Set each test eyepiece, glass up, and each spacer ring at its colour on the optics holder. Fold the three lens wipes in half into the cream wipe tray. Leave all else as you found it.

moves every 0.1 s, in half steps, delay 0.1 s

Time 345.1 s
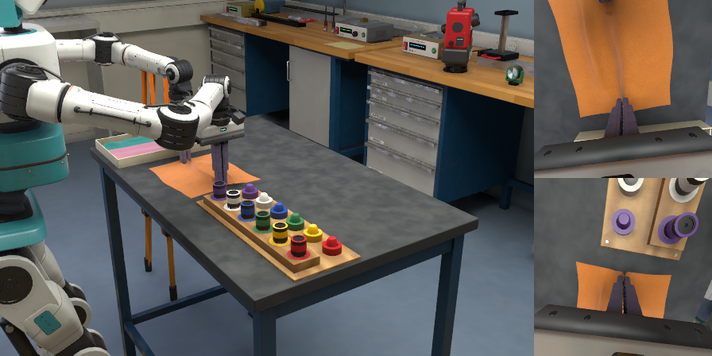C523 R467662630500600500417500444004e452597557 L438662674500600500417501444002e377586716

hold
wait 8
R501506497
hold
R501508497
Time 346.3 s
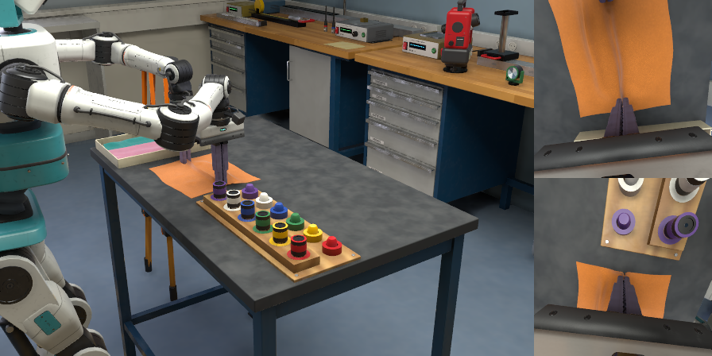C523 R467662630500600500417500444002e452597557 L438662674500600500417501444002e377586716

hold
L498506501
hold
L498508501
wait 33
R501500497 L498504501
R501494497 L498496501499500503500
R502482499 L498486501
R502472499 L500474500
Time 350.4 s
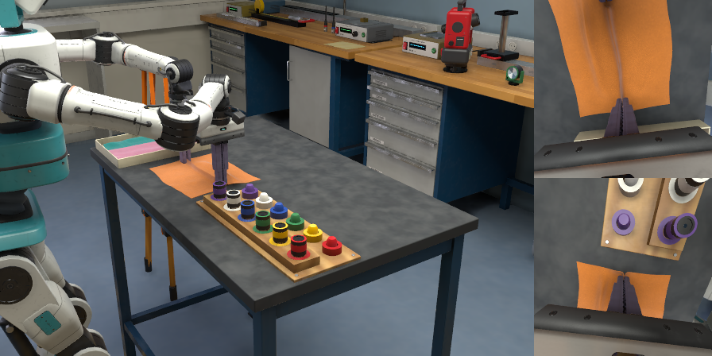C523 R468661630500600500417500444002e452597556 L438661674500600500417499444002e377586716

R500466500 L500466500
R500462500 L500460500
R499460498 L500460500
R500460500 L500460500
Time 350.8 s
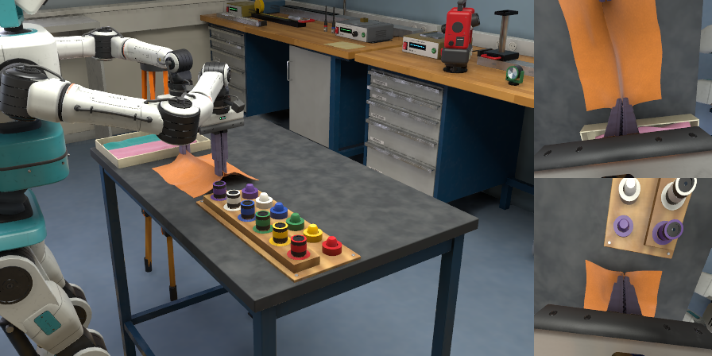C523 R468653630500600500417500444002e453594557 L438654674500600500417499444002e377583717

R500460500 L500460500
R501460502 L498460501
R503460503498496501500 L495460497501496502500
R508460506498490501500 L492460494501488502500
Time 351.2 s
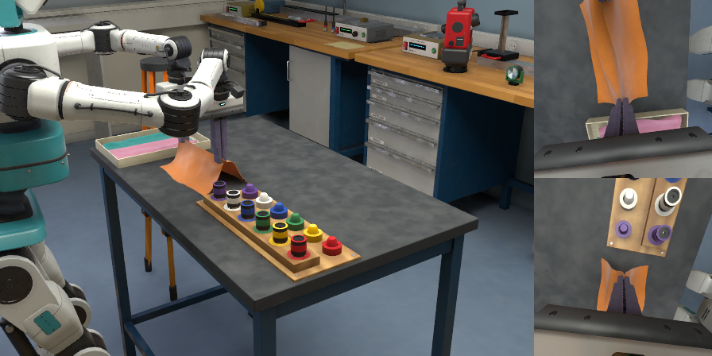C523 R468643630500600500418500443002e454589558 L438643673499600500418499443002e377578717

R513460508500480500500 L487460487500480500500
R518460511499474498500 L482462483500476500500
R518460511499474498500e502468518 L481460479500474500500
R518462511500472500500e501458510 L483460474501472502500
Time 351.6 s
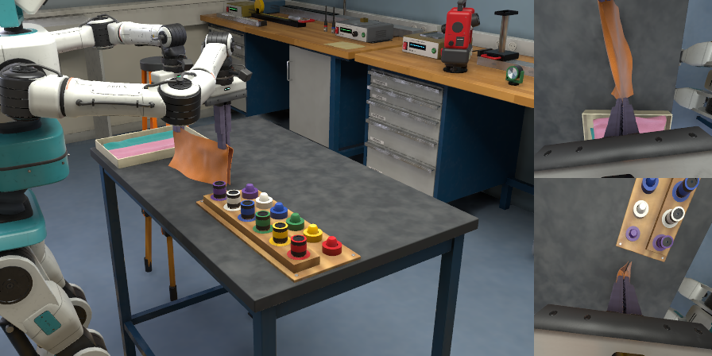C523 R471634633500600499429500430002e454583562 L434634670500600500429500430002e376573717

R518464505500472500500 L483464468501472502500
R517464501500472500500 L484466463500472500500
R516468497500472500500 L486468456500472500500
R514472491499472498500e501476496 L488472449501472502500
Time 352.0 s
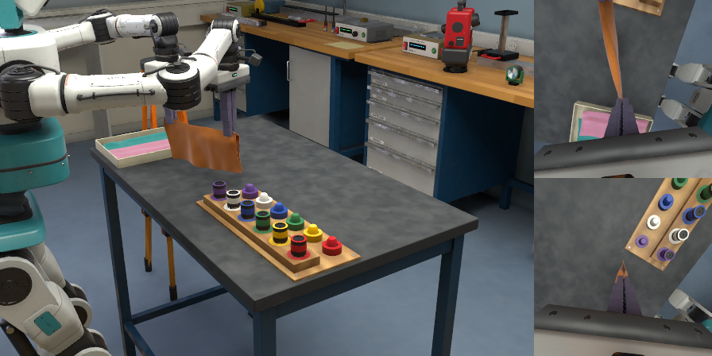C523 R475626633500600500446500416002e454576563 L431627662500600500446500416002e379569714

R513480487499474498500e500470485 L489478445501474502500
R512486486500474500500 L489486440500474500500
R512490484500472500500 L491492438500472500500
R512490484500472500500 L492492437498472501500
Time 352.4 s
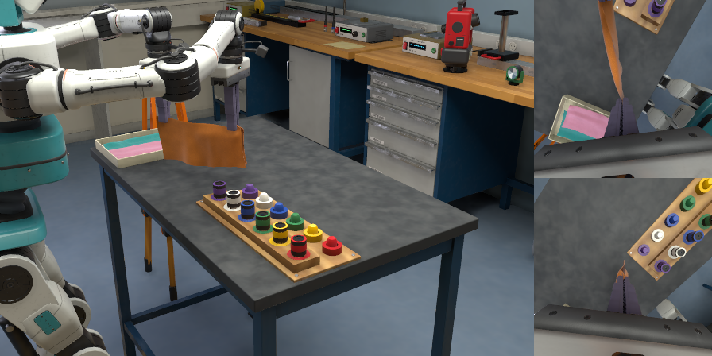C523 R478623630500600500464500407002e454572561 L429623649499600500465500406002e384565707

R509496482500472500500 L492496435498472501500
R508498485500474500500 L494498437500474500500
R506500486500476500500 L497500444500476500500
R505500488500480500500 L499500452500480500500
